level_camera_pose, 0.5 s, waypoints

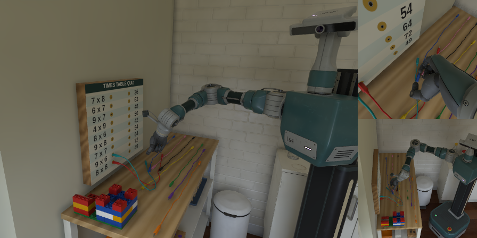R -126 422 893, -41 87 -29, -2 31 95, 18, tips 17 24 107, 17 69 108, 7 44 74, -10 40 66, -22 39 59. Base. Camera 511, 1 26 97, 100 -5 0
R469605473459587471498531595018t500500500i500500500m500500500r500500500l500500500 B500500500

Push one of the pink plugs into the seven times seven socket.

R482619486476597491472502596021t500497500i500502500
